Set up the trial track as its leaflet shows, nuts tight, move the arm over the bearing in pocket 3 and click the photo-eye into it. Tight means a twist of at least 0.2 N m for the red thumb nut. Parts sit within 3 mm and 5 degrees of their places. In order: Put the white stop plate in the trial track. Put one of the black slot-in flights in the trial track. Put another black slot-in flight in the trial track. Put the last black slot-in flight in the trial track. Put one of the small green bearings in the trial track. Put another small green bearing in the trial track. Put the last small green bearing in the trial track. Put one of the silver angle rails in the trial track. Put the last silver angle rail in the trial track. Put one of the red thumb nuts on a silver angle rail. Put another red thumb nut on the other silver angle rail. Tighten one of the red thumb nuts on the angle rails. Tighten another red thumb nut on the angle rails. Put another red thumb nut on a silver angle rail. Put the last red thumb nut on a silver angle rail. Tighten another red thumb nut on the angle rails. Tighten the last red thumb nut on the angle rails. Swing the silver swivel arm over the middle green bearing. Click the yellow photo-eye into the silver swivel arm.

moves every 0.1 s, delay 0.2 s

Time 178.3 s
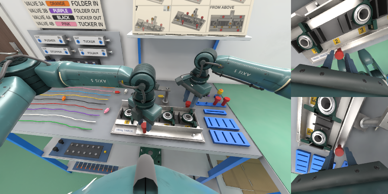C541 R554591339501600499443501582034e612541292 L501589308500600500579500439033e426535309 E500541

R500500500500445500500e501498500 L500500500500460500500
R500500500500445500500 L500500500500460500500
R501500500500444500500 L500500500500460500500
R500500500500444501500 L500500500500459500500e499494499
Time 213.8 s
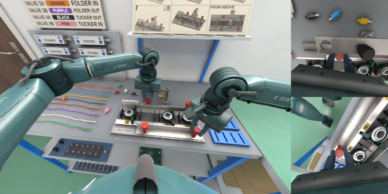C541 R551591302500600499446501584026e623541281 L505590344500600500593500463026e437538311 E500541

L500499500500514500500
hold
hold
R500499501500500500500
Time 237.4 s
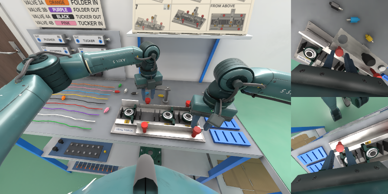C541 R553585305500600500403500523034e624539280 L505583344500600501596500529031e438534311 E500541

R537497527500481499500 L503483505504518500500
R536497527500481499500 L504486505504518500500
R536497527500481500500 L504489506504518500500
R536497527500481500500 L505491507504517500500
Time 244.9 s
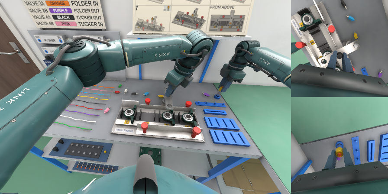C541 R609590367500600499491499400023e612541292 L528573338481597518569500572017e466526307 E500541

R505489487500491500500 L502497499500501500511
R508484479500486500500 L501487500
R508483475500482500500 L497477500499500500500e498484496
R506483473500480500500 L483475495499500499500e481478499
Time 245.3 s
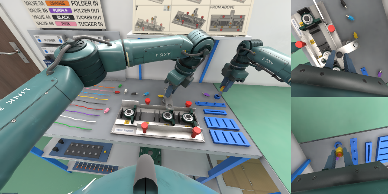C541 R610588364501600499497499400023e615540290 L528572338481597518569500572028e467525307 E500541

R503484474500480501500 L468481489498500498500e462476502
R494485475499481500500 L457491486498500498500e449480502
R485486477499480500500 L452500484497500498500e444490502
R472488479499480500500 L449505483497500498500
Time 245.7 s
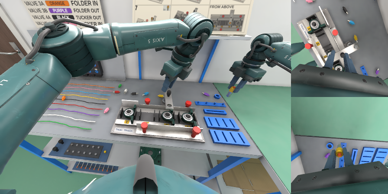C541 R613581354500600500524500403023e623538281 L522563336483597517569500572028e459517307 E500541

R461488482500480500500 L449505482496500497500
R452490484500481500500 L450504482
R448491485499481501500e495493507 L450504483497500498500
R445491485499480501500 L449505483497499498500
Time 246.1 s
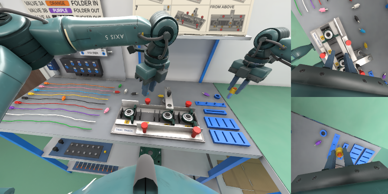C541 R602575345501600499551499414023e626537276 L501564329486598514570500572028e436515307 E500541

R444490485500480500500 L448505482496499497500
R445491485500480500500 L449505482496500498500
R445491486500480501500 L450505483497500498500
R445491486500480501500 L449505483497500498500e451510468
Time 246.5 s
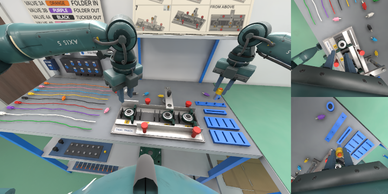C541 R580571338501600499573499432023e623535280 L480566321490599510569500572028e413518301 E500541

R445491485500481500500e478487522 L449504482497500498500e453511464
R446491485500481500500e475482522 L450504482497500498500e457512461
R445491485499480500500e472484523 L450504483497500498500
R446491486499480500500e468488524 L450504483497500498500
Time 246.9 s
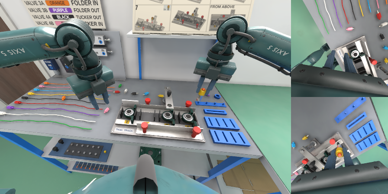C541 R557568332501600500590499456023e615532289 L460567314494600507569500572028e392523288 E500541

R448492487500481501500 L450504483497500498500
R458496489500485501500 L450504483497500498500
R471501492500490500500 L453504484498500498500
R486502496500495500500 L461503486498500498500
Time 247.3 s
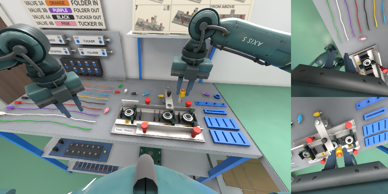C541 R535564326501600500599499483023e602526298 L439569306497600503569500572028e377530268 E500541

L471502490
R500500500500500501500 L485501495
hold
hold
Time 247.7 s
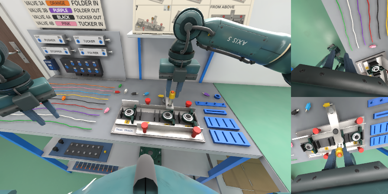C541 R527564324501600500600499493023e597526302 L422571301501600500569499572028e370536251 E500541

hold
hold
R500506500
R500512500499500500500
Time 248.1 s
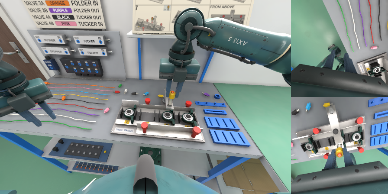C541 R527564324500600500600500492023e597526302 L421571300500600500569500572028e370536249 E500541

R500515500
R500513500
R500508499
hold
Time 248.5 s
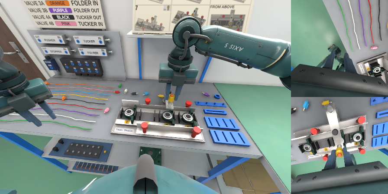C541 R527569324500600499600499492023e597528302 L421571300500600500569500572028e370536249 E500541

hold
R500506500
R499512500
R499514500
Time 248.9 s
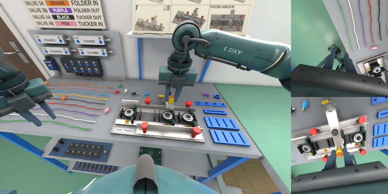C541 R527570324500600499600500492023e597529302 L421571300500600500569500572028e370536249 E500541

R499510500
R499508500
R499507500
hold
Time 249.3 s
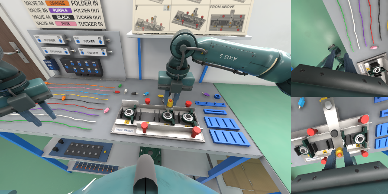C541 R527575324501600499600499492023e597531302 L421571300500600500569500572028e370536249 E500541

R499503499
hold
hold
R499501499
R499499499
R500498499
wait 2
R499499499
R499500499500500500515
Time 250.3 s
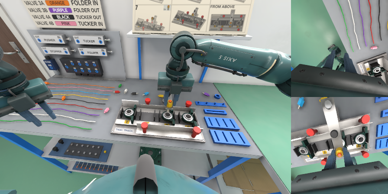C541 R527576324501600499600499492023e598532302 L421571300500600500569500572028e370536249 E500541

R500500499500500500513
R500500500
hold
R500498500
R500487500
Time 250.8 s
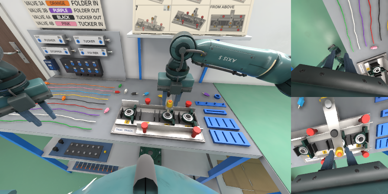C541 R527576323501600499600499492036e597532302 L421571300500600500569500572028e370536249 E500541

R502475499
R513471495
R527476489
R541489484e536498475
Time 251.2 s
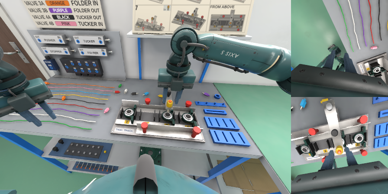C541 R527571323501600499600499492036e597530302 L421571300500600500569500572028e370536249 E500541

R549502480e543504467
R552508479e545509461
R553509479e542511457
R553509479
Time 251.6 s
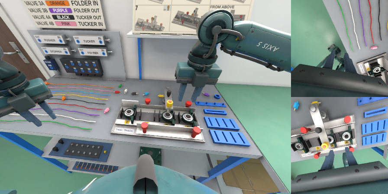C541 R542565317500600499600500492036e610528293 L421571300500600500569500572028e370536249 E500541

R553509478
R553509478
R551509479
R543507483
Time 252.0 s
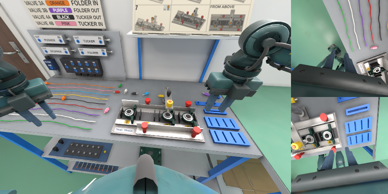C541 R564569309500600499600500492036e627533273 L421571300500600500569500572028e370536249 E500541

R532505488
R517503493
hold
hold
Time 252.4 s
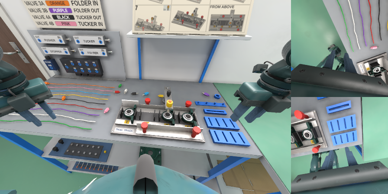C541 R582572302500600499600500492036e635537253 L421571300500600500569500572028e370536249 E500541

hold
hold
hold
hold
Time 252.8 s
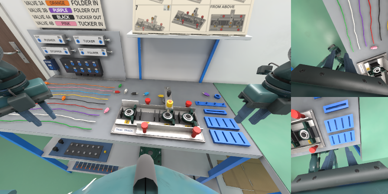C541 R584572301500600499600500492036e636538252 L421571300500600500569500572028e370536249 E500541

hold
hold
hold
hold
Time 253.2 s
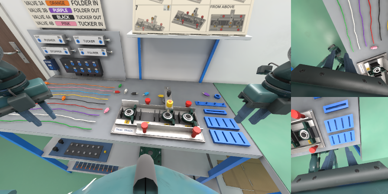C541 R583572301500600499600500492036e636538252 L421571300500600500569500572028e370536249 E500541

hold
hold
hold
hold
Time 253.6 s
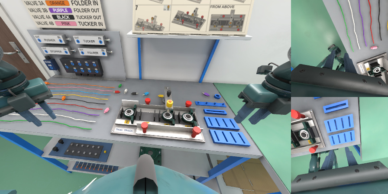C541 R583572301500600499600500492036e636538252 L421571300500600500569500572028e370536249 E500541

done
